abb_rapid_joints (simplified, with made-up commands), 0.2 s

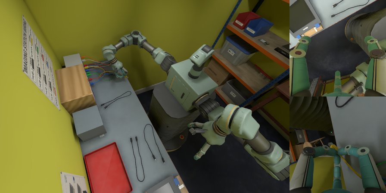R joints 117 79 -120 100 -96 120 -150, 325 -411 854, -35 41 -84, 52 -66 -54, 5, tips 0 -12 130, 9 3 133, -9 4 133. L joints 154 63 -103 114 -114 160 -101, 270 334 1126, 0 0 -100, 0 -100 0, 142, tips 0 82 147, 71 -41 147, -71 -41 147. Torso joints 222. Base. Camera 630 328 1714, -34 -45 -82, -86 49 9
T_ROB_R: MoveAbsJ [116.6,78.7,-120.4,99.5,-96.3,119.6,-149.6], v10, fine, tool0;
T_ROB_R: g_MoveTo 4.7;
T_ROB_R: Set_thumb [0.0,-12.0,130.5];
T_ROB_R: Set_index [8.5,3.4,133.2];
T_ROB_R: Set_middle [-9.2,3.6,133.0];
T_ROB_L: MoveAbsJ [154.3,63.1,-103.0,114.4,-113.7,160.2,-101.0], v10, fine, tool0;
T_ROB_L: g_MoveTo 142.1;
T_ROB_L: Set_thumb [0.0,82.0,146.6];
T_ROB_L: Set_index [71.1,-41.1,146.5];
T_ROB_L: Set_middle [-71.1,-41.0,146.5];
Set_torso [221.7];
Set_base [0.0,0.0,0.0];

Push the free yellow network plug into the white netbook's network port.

T_ROB_R: MoveAbsJ [122.0,78.6,-121.2,99.8,-97.9,124.3,-138.7], v150, fine, tool0;
T_ROB_R: g_MoveTo 0.0;
T_ROB_R: Set_thumb [0.0,-8.5,128.5];
T_ROB_R: Set_index [-1.8,-1.3,125.5];
T_ROB_R: Set_middle [1.8,-1.4,125.0];
T_ROB_L: MoveAbsJ [154.2,63.1,-102.9,114.4,-113.7,160.2,-101.0], v10, fine, tool0;
Set_base [0.1,0.0,0.0];
